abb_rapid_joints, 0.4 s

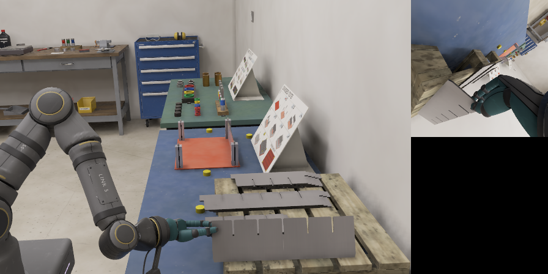R joints 118 -49 118 138 -25 -85 -60, 517 91 947, 100 -2 0, 2 96 -29, 0, tips 12 33 104, 21 43 105, 5 44 105. Torso joints 527. Base. Camera 482 -742 1444, 3 95 -32, 100 -4 -3
MoveAbsJ [118.1,-48.8,117.7,137.8,-24.8,-84.8,-59.8], vmax, fine, tool0;
g_MoveTo 0.0;
Set_thumb [12.2,33.0,104.1];
Set_index [21.0,42.5,105.5];
Set_middle [5.1,44.3,105.3];
Set_torso [527.2];
Set_base [0.0,0.0,0.0];

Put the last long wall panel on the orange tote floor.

MoveAbsJ [131.0,-50.9,126.1,135.7,-21.5,-99.0,-51.6], vmax, fine, tool0;
g_MoveTo 0.3;
Set_thumb [14.5,48.7,97.8];
Set_index [17.8,34.7,102.3];
Set_middle [4.6,36.7,101.1];
Set_base [0.0,-0.3,0.0];
